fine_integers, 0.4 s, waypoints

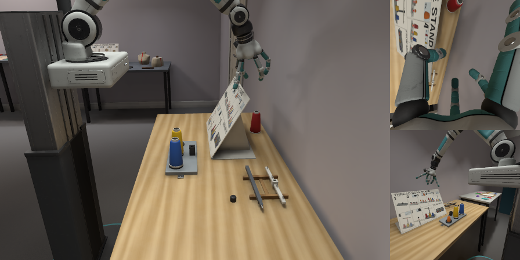R 695 119 339, 34 16 -93, 76 -63 17, 66, tips 0 -41 147, 113 -37 129, 24 33 147, -24 33 147, -110 -35 132. Base. Camera 418 -1050 589, 2 92 -39, 100 -3 -2
69529,11859,33882,27638,13564,6066,6632,0,-4115,14705,11277,-3669,12888,2426,3343,14667,-2405,3324,14677,-10970,-3530,13218,0,0,0

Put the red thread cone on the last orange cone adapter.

72836,17495,34121,27240,17951,5526,6613,0,-4122,14703,11220,-3642,12969,2424,3353,14662,-2438,3266,14669,-11296,-3630,12886,12,-3,0
